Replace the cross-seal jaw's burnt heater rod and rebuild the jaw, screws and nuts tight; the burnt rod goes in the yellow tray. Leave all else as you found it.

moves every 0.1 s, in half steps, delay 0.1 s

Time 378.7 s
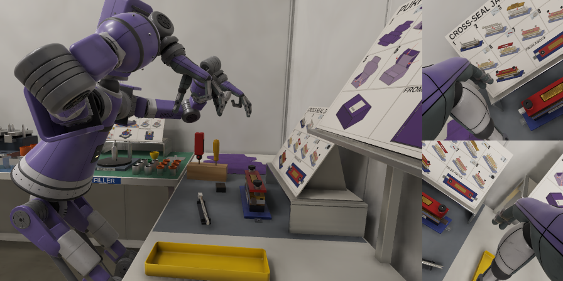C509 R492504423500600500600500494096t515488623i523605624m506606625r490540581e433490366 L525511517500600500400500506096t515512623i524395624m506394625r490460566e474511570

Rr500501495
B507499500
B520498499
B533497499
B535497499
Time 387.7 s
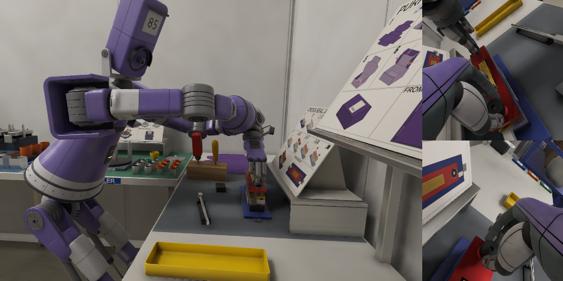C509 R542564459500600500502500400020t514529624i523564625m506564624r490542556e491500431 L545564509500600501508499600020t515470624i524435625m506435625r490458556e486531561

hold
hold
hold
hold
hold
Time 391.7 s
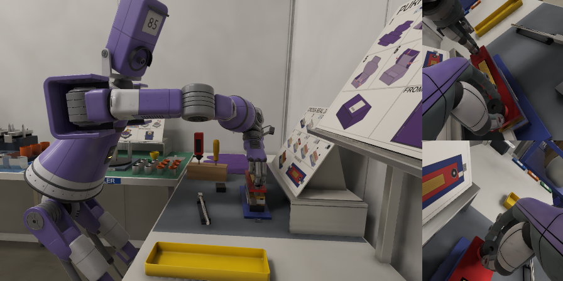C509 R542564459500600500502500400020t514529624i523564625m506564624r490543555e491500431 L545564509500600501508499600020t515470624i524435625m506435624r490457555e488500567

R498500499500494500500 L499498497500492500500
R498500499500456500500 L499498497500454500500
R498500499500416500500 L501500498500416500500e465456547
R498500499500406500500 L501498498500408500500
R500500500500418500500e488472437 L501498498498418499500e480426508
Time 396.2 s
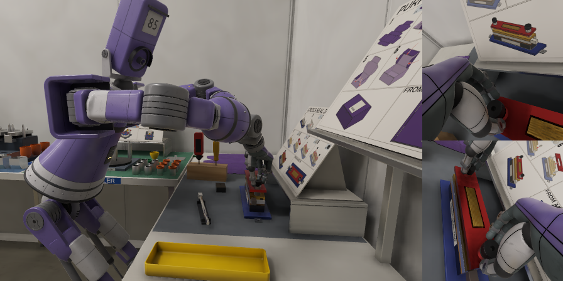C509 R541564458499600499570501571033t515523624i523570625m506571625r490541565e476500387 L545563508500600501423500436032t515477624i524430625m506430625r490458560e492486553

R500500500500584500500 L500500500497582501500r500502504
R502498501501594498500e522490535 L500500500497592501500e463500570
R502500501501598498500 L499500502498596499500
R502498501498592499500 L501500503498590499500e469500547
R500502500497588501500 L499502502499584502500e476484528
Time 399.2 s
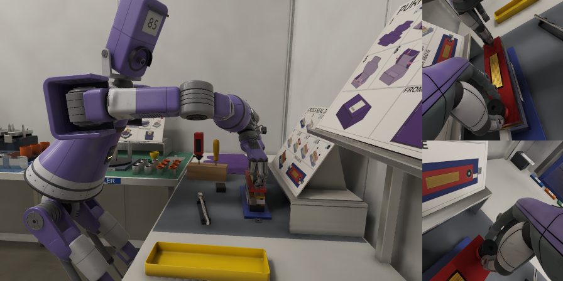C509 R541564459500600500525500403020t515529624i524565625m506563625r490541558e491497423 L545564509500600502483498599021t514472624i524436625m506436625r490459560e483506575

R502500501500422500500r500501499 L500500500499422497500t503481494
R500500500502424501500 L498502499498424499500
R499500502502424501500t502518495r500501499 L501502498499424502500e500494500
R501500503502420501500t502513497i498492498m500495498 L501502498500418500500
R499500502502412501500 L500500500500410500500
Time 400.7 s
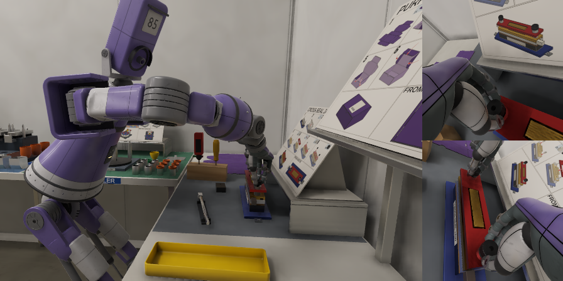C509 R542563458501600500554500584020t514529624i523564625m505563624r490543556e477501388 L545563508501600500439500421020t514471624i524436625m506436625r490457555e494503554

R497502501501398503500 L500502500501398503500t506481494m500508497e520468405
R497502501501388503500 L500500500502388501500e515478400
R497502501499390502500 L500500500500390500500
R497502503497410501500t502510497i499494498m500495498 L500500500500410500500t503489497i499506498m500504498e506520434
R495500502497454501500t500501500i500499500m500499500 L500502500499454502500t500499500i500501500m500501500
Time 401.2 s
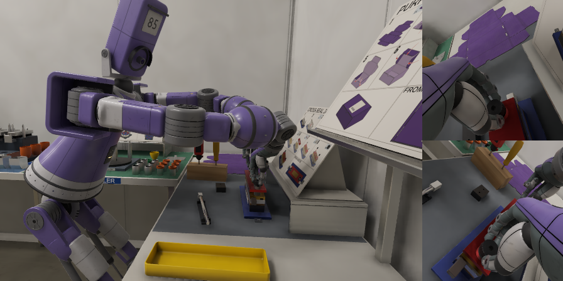C509 R542563458500600501469499595020t514529624i524565625m507564625r490543556e487512407 L545563508501600501523500403020t515471624i524436625m506436625r490457555e498499533

Rt500499500i500501500m500501500 Lt500501500i500499500m500499500
Ri500502500m500503500 Lt500502500i500498500m500499500
R501502498497520501500t500500499i500503500m500503500 L500502500499520502500t501502500i500498500m500498500
R501502498498562499500t501499500i500504500m500503500 L500500500499562502500t501502500i500497500m500497500
R499502497500596500500t501497500i500504500m500505500r500499503e457504379 L500498500500596500500t500503500i500496500m500496500
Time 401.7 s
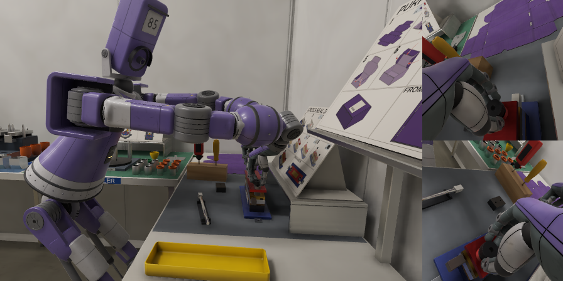C509 R542563459500600500454500589025t513525624i524566625m507565625r490543556e489512414 L545564509500600501537501407025t514474624i524434625m506434625r490457555e498500529

R497500497500610500500t502496500i500503500r500498506 L496498499500610500500i500497500
R498498499502608501500t501498500i500502500r500498508 L496500499499604502500t500502500r500501502e484464573
R499498502503598499500r500498506 L500500500499594502500i500499500r500502506
R499498502503590499500m500501500r500499504 L500500500499588502500m500499500r500503507e480474565
R498500499502584501500r500500503 L498500499500584500500r500502506
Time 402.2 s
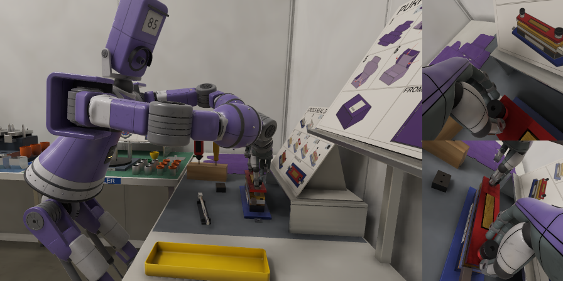C509 R541564459500600499540501592033t515522624i524570625m507570625r490540563e478509389 L545563508500600501452501412032t514477624i524431625m506430625r490458557e495491546

R498500499502582501500 L500500500500582500500i500499500r500501505
R499502502500582500500 L499504502499580502500e472492564
R501498503500588500500 L499500502497586501500
R502500501500596500500 L500500500497594501500r500500501e461498571
R502498501501602498500 L501498503498600499500
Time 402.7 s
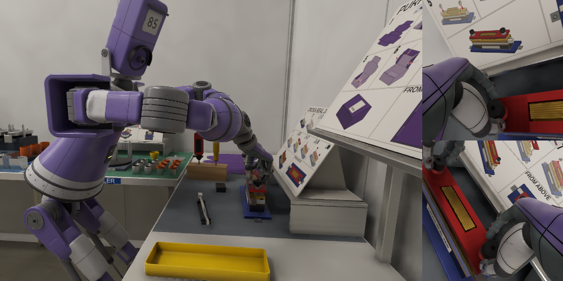C509 R541564459499600500592501540033t515522624i524570625m507571625r490540566e477503387 L545564508500600501405500470033t514477624i524429625m506429625r490460565e489488563

R502498501499598497500 L501500503499596502500e465500552
R500500500498594499500 L499500502499590502500e474488531
R500500500497582501500 L502500501497580501500
R500502500499572502500 L504498501497570501500
R500502500499566502500 L504498501497562501500e497534514
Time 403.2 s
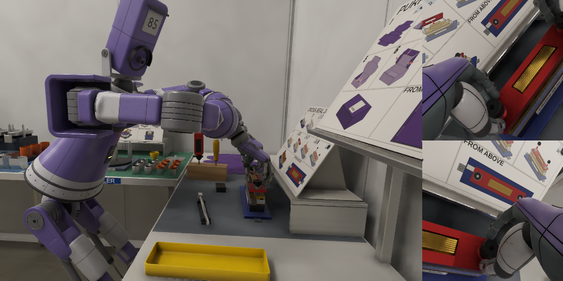C509 R541563459500600501591500458033t515522624i524570625m507571625r490540566e485505401 L544564508500600502414499551033t514477624i524429625m506429625r490460566e481487575

R500502500497566501500 L504500499498564499500
R499500502497572501500e519504568 L502502501500572500500e503584510
R499500502499576502500e516492571 L502500501500576500500e512590496
R500500500499582502500e514476577 L499502504499584502500e521578476
R500502500499596502500e511470591 L500500500500598500500
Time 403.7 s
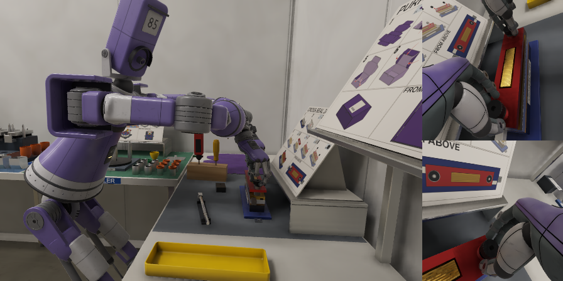C509 R541563459500600501549501413033t515522624i524570625m507571625r490540566e490506417 L545564509500600501458499591033t514477624i524429625m506429625r490460566e482502577

R500498500498602499500t500503500i500497500m500497500e504480592 L501500498500604500500t501497500i500503500m500503500
R500496500498604499500t500509500i500496500m500495500 L501500496500606500500t501495500i500505500m500504500
R501500498500596500500t500504500i500496500e495518587 L501500498500598500500
R498502499500562500500t500504500i500496500m500495500 L501500498500564500500t500496500i500505500m500504500
R501498498498526499500t500498500i500498500m500495500 L501498498502528501500t500502500i500505500m500504500
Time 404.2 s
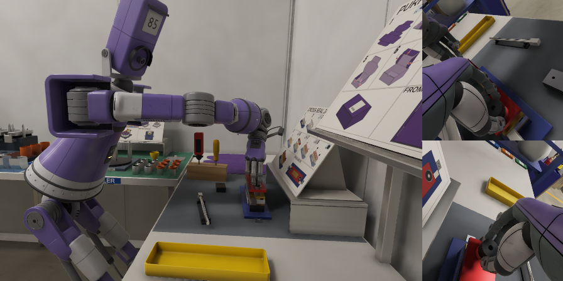C509 R541563459499600500471500404025t515527624i524567625m507567625r490540566e491505440 L545564509500600500537500593027t515474624i524433625m506432625r490460566e493510557

R500500500500504500500t501504500i499499500m500499500 Lm500504500
Rt501511497i499497499m499498498r500500498 Lt500496499i499501500m501500500
Rt502516496i499495499m499496498r500500497 Lt500487498i499504499m500502499r500499498
Rt502514496i499494498 Lt501484496i499505498m500504498r500500497
Rt502514496i499492498m500494498r500500497 L501500503i499507498m499505498
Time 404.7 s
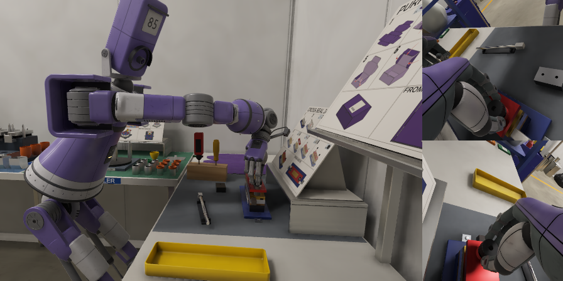C509 R541563459500600501453500412022t515528624i524566625m506565625r490540565e491505444 L545563508500600500555500584024t516474624i524436626m506436625r490460566e494510552

Rm500493498r500500497 Lt501486496i498509497m500507497r500500497
Rt502514496 Lr500500497
Rt502515496m500494498r500500497 L502500501
Lt501487497r500499497
Rr500501497 Lt501486496i499510497m499508497
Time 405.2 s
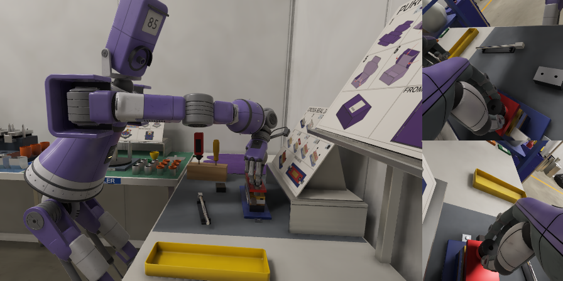C509 R541564459500600500453500412020t515529624i524565625m506564625r490541560e491505444 L545564509500600500555500584021t515472624i524436625m506436625r490460560e494510552

R501500498500482500500 L502500501500482500500t501483495i499511497m499509497r500499497
R501500498500444500500 L502500501501444498500t501481495i498512497r500499498
R501500498500412500500t501515496r500501498 L501500503501410498500m500509497r500499498e456496603
R501500498500396500500t501517495i499492498m500494498 L501500503501392498500
R501500498500392500500t501519494i499490497m500493497r500501499 L501500503500390500500i498512496r500499499e446472589
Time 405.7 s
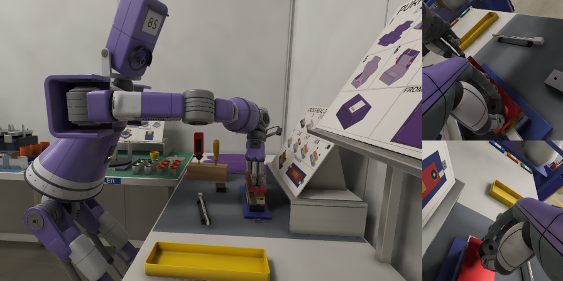C509 R541564459500600500486500401020t515529624i524565625m506564625r490542557e491502434 L545564509500600501523499597020t515471624i524436626m506436625r490458557e490510564

R500500500500402500500 L501502503498400499500
R500500500500412500500e488470430 L501502503499410497500e466456543
R502500501500418500500 L501502503499416497500
R502500501502424501500 L501502503498422499500
R502500501502424501500 L500502500498424499500e494488506
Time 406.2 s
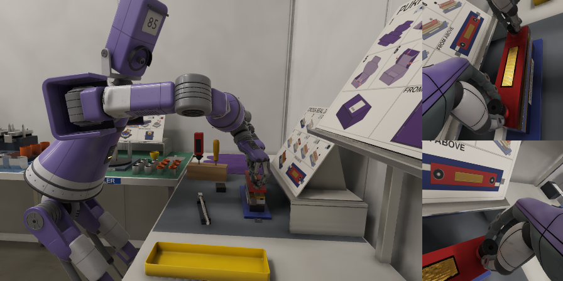C509 R541564458500600499566500424020t514529624i525565625m506564625r490543556e489495415 L545563509500600502442499581020t515472625i524436626m506437625r490457556e480501579

R502500501502424501500 L500502500500424500500
R501500503500416500500t502513496i498494498m500495498r500501499 L502502501500414500500
R499500502502410501500 L502502501501408498500
R499500502502404501500 L502502501501402498500
R499502502502402501500i499492498m500494498e470500445 L502502501501400498500t503480494e541500442
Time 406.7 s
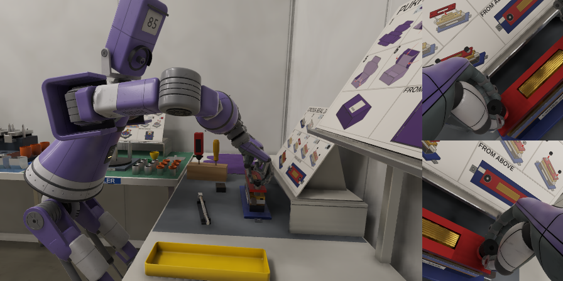C509 R541563458499600500599500489020t514530624i524566625m506565625r490543555e482494397 L545563509499600500402499521020t515472625i524437625m506437625r490457556e482499577

R499502502502404501500t502515496i499491498m500492498 L502502501501402498500
R499500502502414501500t503517495i499490497m500491497 L502500501503414499500
R499502504502424501500t503518495i498489497 L502502501502424501500
R499502504500426500500 L502502501502426501500e531508435
R499500504500426500500 L499502502500426500500t504479493i498509497
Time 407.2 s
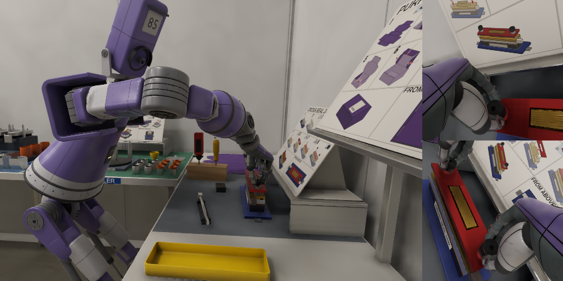C509 R541563458500600500581500558020t514530624i524566625m506565625r490544555e477495388 L545563509500600500414501450020t514473625i524438625m506437625r490457556e491501562

R499502504501424503500e508572509 L500500500500424500500
R499500504501420503500e516584527 L500502500501420503500e520498431
R497502501499408502500 L500504500501408503500e521476414
R497502501500392500500 L499502502502392501500e517464402
R497502503499388502500 L500500500500388500500e514484403
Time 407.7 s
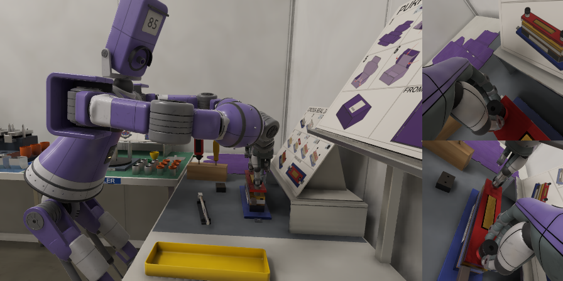C509 R542563458500600499518500598020t514529624i523565625m506564625r490544555e480510393 L545564509500600500474500404020t514472624i523438625m506437625r490457556e497500544

R497502503499396502500t502515496i499492498m500494498 L502500501500396500500t504483496i499507498m500506498
R497502503499432502500t501506498i500497499m500498499 L500500500500432500500t502494499i500503499m500503499
Rt500499500i500501500m500501500 Lt501501500i500499500m500501500
Ri500502500m500502500 L501502498t501501500m500499500
R498502499497506501500t500499500i500503500m500503500 L501502498499506502500t501502500i500498500m500499500e499492497
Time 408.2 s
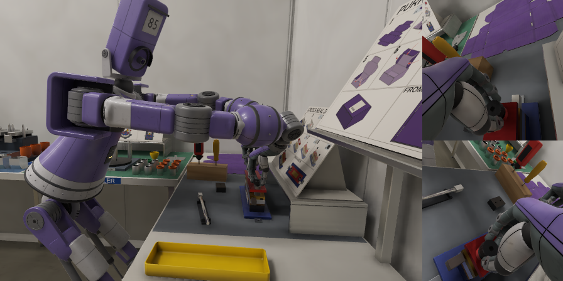C509 R542563459500600501450499587022t514527624i523565625m506563625r490544555e489512415 L545563509501600501542501409022t513474624i524437625m506436625r490457556e498501529

R500502500497540501500i500503500m500503500 L501502498499540502500t501502500i500498500m500498500e497476520
R501502498498580499500t501497499i500505500m500505500r500499501 L501500498499582502500t501505500i500494500m500495500r500500501
R499500497500604500500i500503500r500498505 L498498499499604502500t501503500i500494500m500494500r500501505
R496498499503610499500t501497500r500499506 L498498499499608502500t501501500r500503506e485460575
R497498501503606499500t501499500r500500506 L499500502497602501500m500498500r500503507
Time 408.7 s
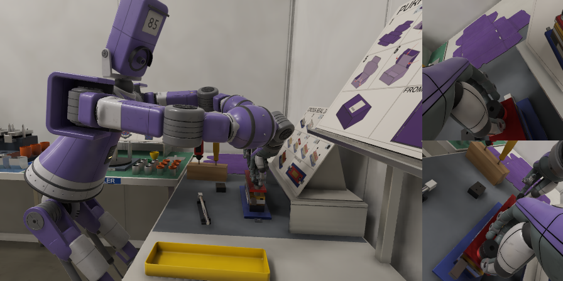C509 R542564458500600499495501600031t514524624i523570625m506569625r490542557e483512399 L545564509500600501495501400032t514478624i524431625m506431625r490457557e497495537

R499498502503594499500m500501500r500499505e468464445 L500500500498590499500r500501505
R500500500502586501500r500499504 L500500500500584500500r500500504
R498500499502582501500r500498503e491478484 L498500499500584500500e476480564
R497500501500580500500r500499502 L498500499499580502500
R499498502501584498500 L500500500499582502500
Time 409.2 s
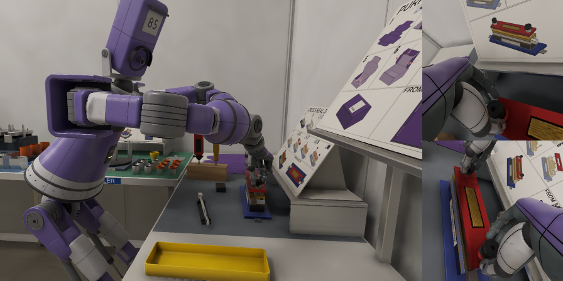C509 R541564458499600499571501571033t515523624i523570625m506571625r490541565e476506386 L545564509500600501423501437034t515477624i524429625m506429625r490460565e492488555

R502498501501594498500e518492523 L501500503497590501500e465496572
R502500501500600500500 L501502503497598501500
R502500501500598500500 L499500502498596499500
R501500503500596500500e535502565 L499500502497592501500e469496542
R500502500498588499500 L499500502499586502500
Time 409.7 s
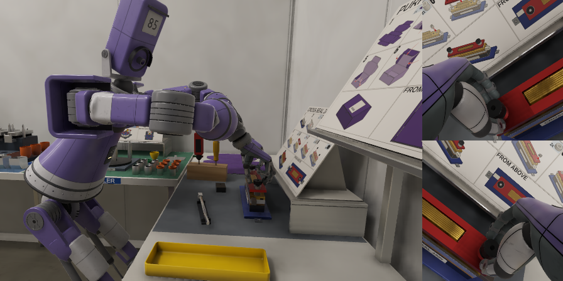C509 R541563459499600501600501496033t515523624i523570625m506571625r490540566e480505393 L545564509500600501401500514034t515477624i524429625m506429625r490460566e484488572

R500500500498576499500 L504498501498574499500e490494511
R500502500497568501500 L504500501498566499500
R500500500497566501500 L506498500498564499500e498550518
R500502500499568502500e518506563 L504500501499568502500e503580516
R498502499499574502500e517498567 L501502503499574502500e509590503
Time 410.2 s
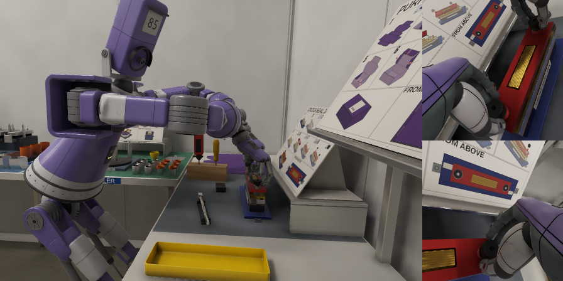C509 R541563459501600501575500434033t515523624i523570625m506571625r490540566e487507408 L545563508500600501431500573034t515477624i524429625m506429625r490460566e481490577

R497502501499578502500e515484573 L500500500500578500500e515580486
R498502499499590502500e515474586 L498502499500590500500
R502498501497600501500e506474593 L500500500500602500500t500499500i500501500m500501500
R502498501498606499500t500505500i500496500m500496500e501492596 L501500498500608500500t500495500i500505500m500505500
R502498501500604500500t500509500 L501500498500606500500
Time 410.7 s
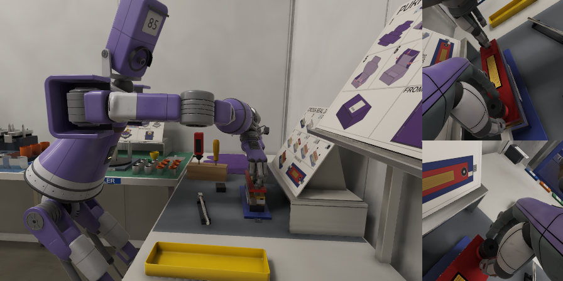C509 R541564459500600500508500400033t515523624i523570625m506571625r490540566e491503428 L545564509500600501500499600033t515477624i524429625m506429625r490460566e486508570

R499500497500582500500m500496500e496516575 L501500498500584500500t500495500i500505500m500505500
R498500499500544500500t500503500i500496500m500496500 L501500498502546501500t500496500i499500500m500505500
R501498498498494499500t501497500i500501500m500496500 L500500500504496499500t500497499i500501499m500501499
R501500498500444500500t501497500m500496500e505472453 L499500502504446499500t501490497i499505498m500503498r500500498
R501500498500410500500t501507499i500498500m500499500 L501500503503412499500t502483495i499509498m500507497r500500497
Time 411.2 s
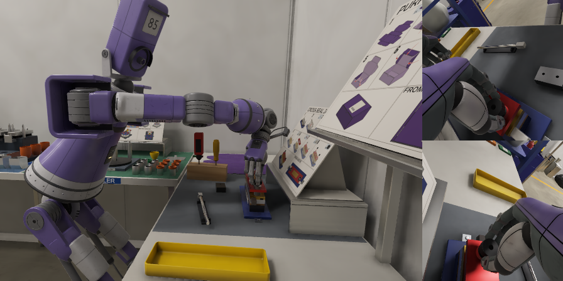C509 R541564459500600500456500410024t514527624i524567625m506565625r490540566e491505442 L545564509500600500551500586024t515473625i523433625m506435626r490460566e494510554

R501500498500394500500t501515497i499493499m500496498r500500497 L501498503501394498500t503481494i499509498m500509497
R501500498500390500500t502522494i499489498m500493497e495458416 L500498500501388498500i499510498r500500497e445472591
R501500498500400500500i499490497m500492496r500500497 L500500500498396499500r500500497e453456569
R503500499502410501500i499490497m500491497r500500497e488480424 L500500500498410499500
R502500501502418501500t502519494i498489497 L500500500499418497500t504482495i498510497r500499497
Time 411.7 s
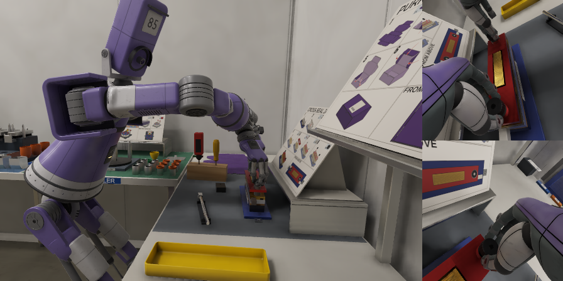C509 R541564459500600499540500409020t515529624i524566625m506563625r490540563e490494423 L545564509499600502468498595021t514471624i524435625m506436625r490460561e483505576

R502498501503424499500i498490497m500492497r500500497 L499500497499424497500
R501500503501424498500e480486440 L499500497498424499500e494488506
R501500503500422500500t502514496i499492498m500494498r500501497 L501500498500422500500r500499497
R501500503502416501500t502515496 L501500498500416500500
R501500503502410501500t503516495i499491497m500493497r500501498e469498430 L501500498501408498500
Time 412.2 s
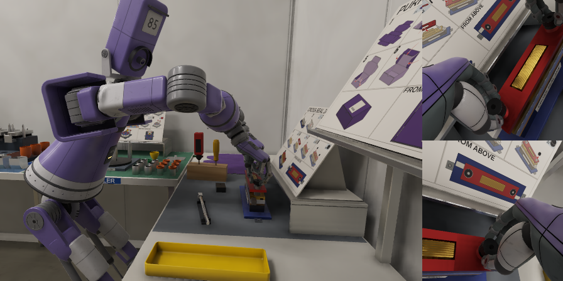C509 R541564458500600499591500458020t514530624i524566625m506564625r490540559e485491405 L545564509499600501414499551021t514471624i524435625m506436625r490459558e480499579

R501500503502404501500r500501498 L503500499501402498500
R501500504502404501500t503518494i499490497m500492496e471498448 L503500499501402498500e541496442
R499502504502408501500t503519494r500501499 L503500499501408498500t505480494r500499500
R499500504502416501500t504519494m500491497r500501499 L503500499503416499500
R499500504502426501500 L503500499502424501500
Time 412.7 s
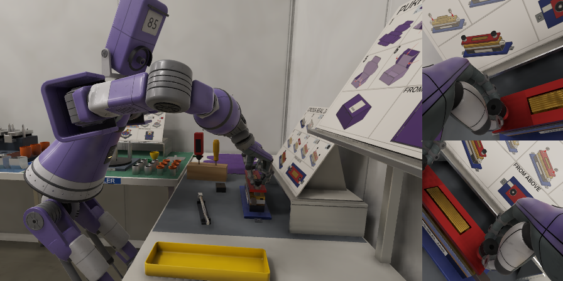C509 R541564458500600499592500538020t514530624i524566625m506564624r490542556e478491391 L545564509500600500404500471021t513472624i523436625m506437624r490458556e488499568

R499500504502430501500i498489497 L503500499502428501500e530506436
R498500506501428503500e504560495 L504500499502426501500
R498500506501424503500e511584506 L504500499502422501500
R498500506501420503500e516590522 L502500501500420500500t507480494i499508498e521502431
R496500505501404503500 L502500501500406500500e520480418
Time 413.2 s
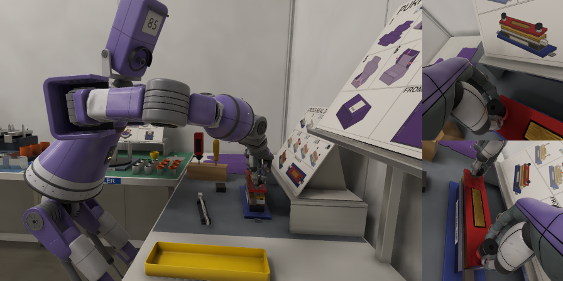C509 R542563458501600499550500587020t514529624i524566625m506563625r490543555e477502388 L545564509500600500443500418021t513472624i523436625m506436625r490457556e495502553

R497502503501392503500 L502500501502394501500e517466402
R495502502501390503500 L504500501502390501500e512482403
R495502502499392502500t502517495i499491497m500494497 L504500501503392499500t506483495i499507498m500506498
R495500502499428504500t501507498i499496499m500497499 L504500501500428500500t502493498i499503499m500503499
Rt500499500i500501500m500501500 L501500503t500501500i500499500m500501500
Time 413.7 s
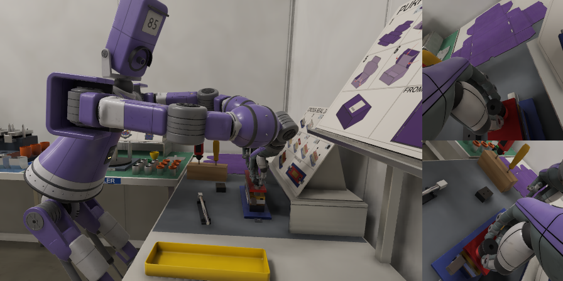C509 R542564458502600501463500593020t515529624i524566625m506563625r490543555e487511409 L545564508500600501529500404021t513472624i524436625m506436625r490457556e498499531

Ri500502500 L501500503500494500500t501501500m500499500
Rt500499500i500503500m500502500 Lt501502500i500498500
Rt500499500i500503500m500503500 Lt501502500i500497500m500498499
Rt501496500i500504500m500506500r500500501 Lt501504500i500495500m500496499
Rt501496500i500502500m501506500r500498505 Li500497500m500496500
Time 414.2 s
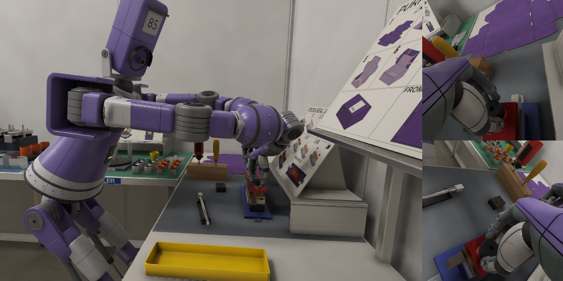C509 R542563459500600501451500587026t514526624i524568625m505565625r490543555e489511415 L545564509500600501542500409026t513475624i523434625m506434625r490457556e498500529

Rt501496500r500497506 L499500497i500498500r500501502
Rt500499500r500497507 Lt501500500i500499500r500501505
Rr500499506 Lr500503506
Li500499500m500499500r500502506
L499500497r500501505
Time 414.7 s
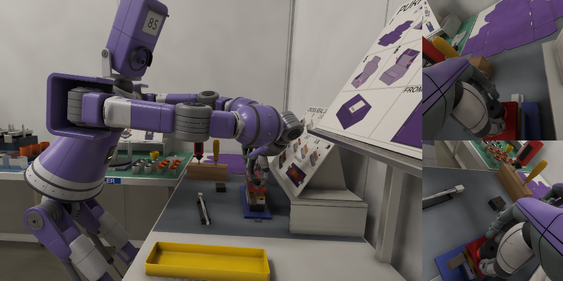C509 R541563459500600500451500587033t515522624i524571625m506571625r490539563e489511415 L545564509500600501542500409033t514478624i523430625m506430625r490459560e498501529

Lt501500500
Lr500500502
Rr500500501 L498500499
hold
R500500500500516500500 L500498500500516500500e499486508
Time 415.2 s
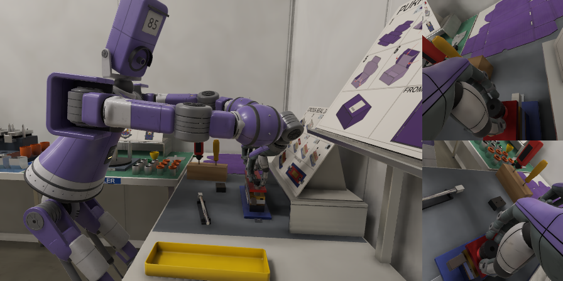C509 R541563459500600500451500587033t515523624i524571625m506571625r490540566e489511415 L545564508500600500542500409033t515477624i523430625m506429625r490460566e498501528

R500500500500556500500 L502498501500556500500
R499500497500592500500 L499498502500592500500
R499500497501608498500 L498500499499608502500e489458568
R497500501501610498500e453480403 L498500499499608502500
R497498501503598499500 L498500499500596500500
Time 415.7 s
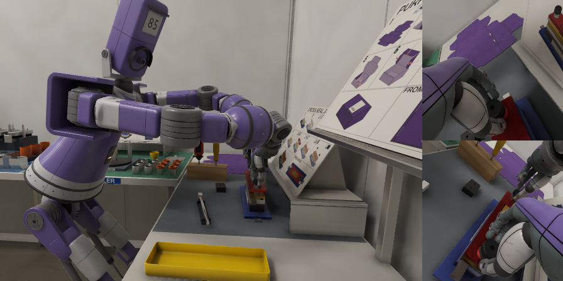C509 R542564458500600499504501600033t515523624i524571625m506571625r490540566e482512397 L545564508500600500487500401033t515477624i523430625m506429625r490460566e497494539

R499496502503588499500 L499498502500586500500
R500502500502584501500 L499502502500584500500e478484564
R499500502502580501500 L500500500500580500500
R497500501502580501500 L500500500499578502500
R499500502500584500500 L500502500497582501500e469496565
